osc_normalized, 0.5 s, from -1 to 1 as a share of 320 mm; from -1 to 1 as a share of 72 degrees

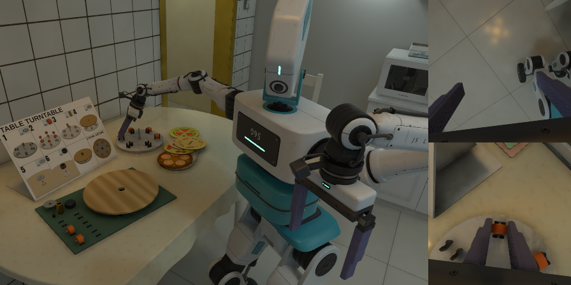R 332 -823 51, 45 -17 -88, -35 -94 0, 27. L 270 385 342, 0 0 -100, 0 -100 0, 128. Base. Camera 711 696 820, -46 -76 -47, -87 50 5

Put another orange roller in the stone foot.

[0.001, -0.001, -0.019, 0.000, 0.000, 0.000, 0.31, 0.000, 0.000, 0.000, 0.000, 0.000, 0.000, -1.00, 0.000, 0.000, 0.000]
